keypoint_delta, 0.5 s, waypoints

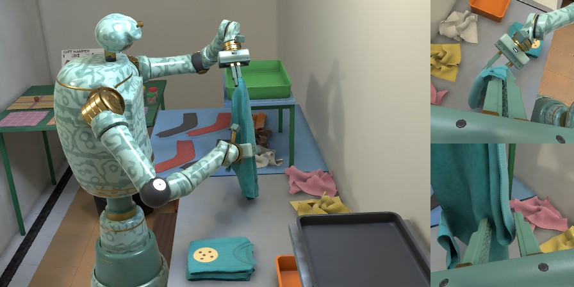R 82 765 1694, 42 32 85, 90 -24 -36, 31. L 56 530 1754, 11 76 -64, -99 0 -16, 3. Base. Camera 1027, -2 40 92, 100 5 0

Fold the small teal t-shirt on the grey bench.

R500500500513497494485505506 L499500500497500499506500501 B500500500
